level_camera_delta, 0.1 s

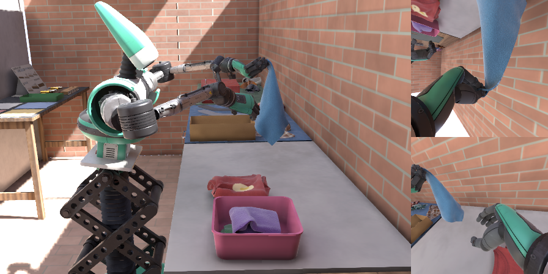R 131 309 1469, 3 64 77, 99 -9 4, 40, tips 15 19 124, 21 75 125, 4 75 125, -12 75 122, -28 77 109. L 251 160 1758, 89 -43 -14, -19 -63 76, 0, tips 17 -44 124, 23 -54 127, 5 -49 125, -12 -47 121, -28 -48 109. Base. Camera 600, -1 27 96, 100 2 0

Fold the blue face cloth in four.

R500499500500500500499t500500500m500500499r500500500 L499497498501501500500t503463479i496527487m500510494r500499501l500499500 B500500500
